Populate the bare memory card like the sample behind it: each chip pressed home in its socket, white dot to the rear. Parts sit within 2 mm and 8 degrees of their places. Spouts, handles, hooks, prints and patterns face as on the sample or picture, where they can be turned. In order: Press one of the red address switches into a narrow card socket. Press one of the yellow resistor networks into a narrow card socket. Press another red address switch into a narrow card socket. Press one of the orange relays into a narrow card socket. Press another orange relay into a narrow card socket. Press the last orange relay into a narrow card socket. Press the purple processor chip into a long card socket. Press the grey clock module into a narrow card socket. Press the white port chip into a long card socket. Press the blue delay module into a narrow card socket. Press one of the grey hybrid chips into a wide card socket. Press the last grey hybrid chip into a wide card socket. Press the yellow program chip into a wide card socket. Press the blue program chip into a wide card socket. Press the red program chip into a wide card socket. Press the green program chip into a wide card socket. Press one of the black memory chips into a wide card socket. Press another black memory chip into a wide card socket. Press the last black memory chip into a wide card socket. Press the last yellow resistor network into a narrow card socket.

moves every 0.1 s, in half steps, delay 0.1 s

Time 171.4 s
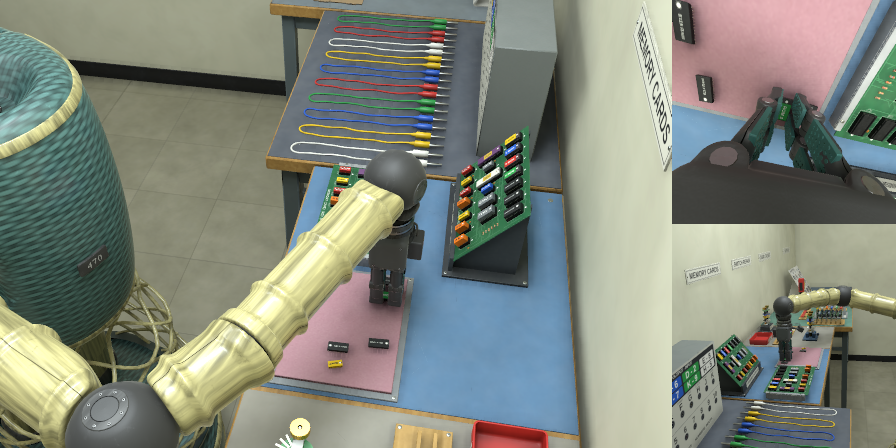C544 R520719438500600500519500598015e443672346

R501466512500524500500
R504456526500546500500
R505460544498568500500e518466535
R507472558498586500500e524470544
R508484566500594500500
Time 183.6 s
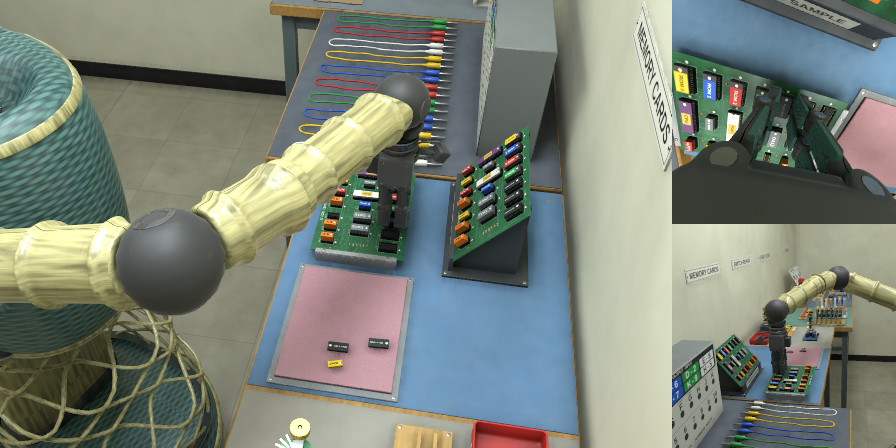C544 R524713479500600500483500401020e454643382

R493478448e480496455
R487484415500498500500
R487492392
R485498387500498500500
R485500385500496502500
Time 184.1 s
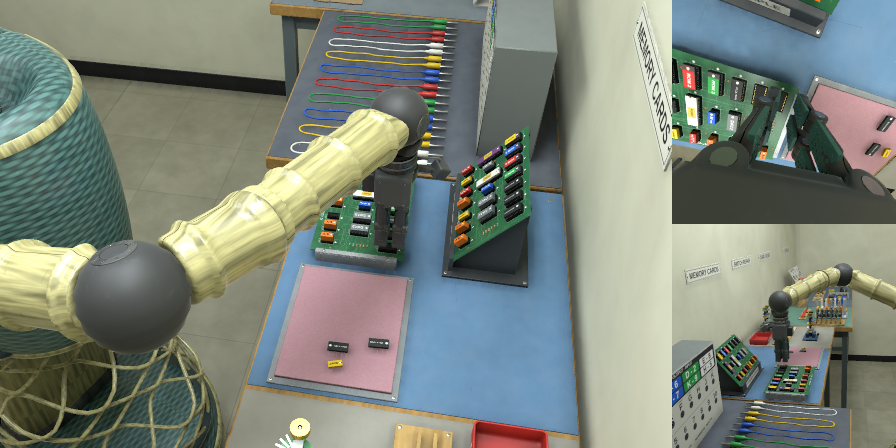C544 R521710455501600500484500401020e445642363

R485500385
R485500386
R485500395498498500500e450512429
R487502403498496500500
R488510419
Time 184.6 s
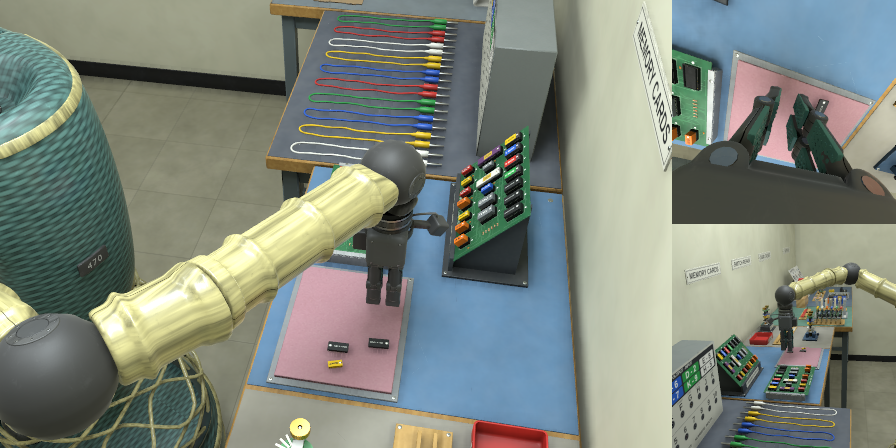C544 R517710425500600500487500401020e431644342

R492518436500498500500
R495524458500498500500
R497524478498498500500
R498518492498498500500
R500510500
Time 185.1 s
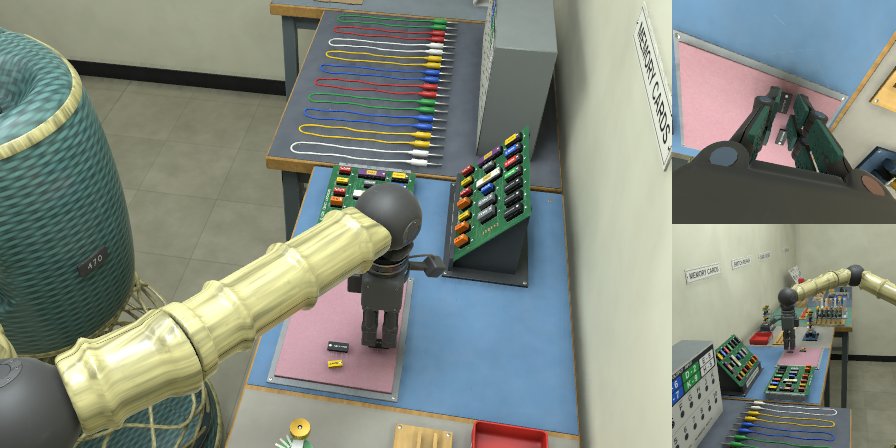C544 R516716415500600500489500401020e426648335

R500504500
hold
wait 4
R500508502
R500518502
R500518502
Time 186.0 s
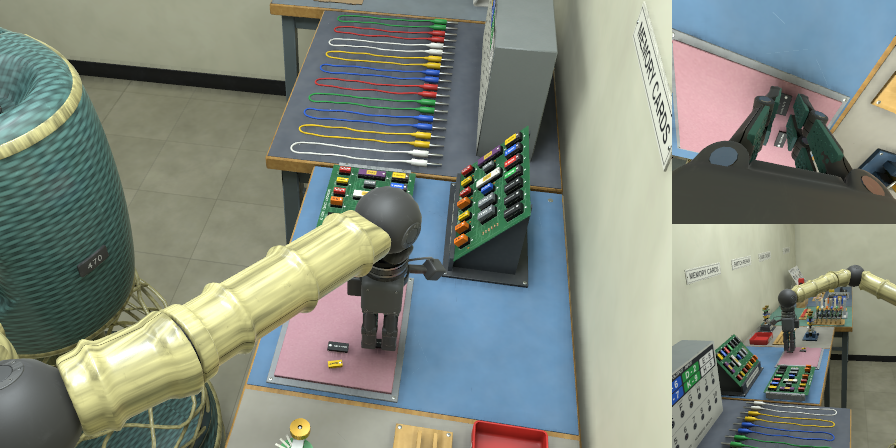C544 R516718415500600500489500401020e426649335

R500512500
hold
R498502500500500500480
hold
hold
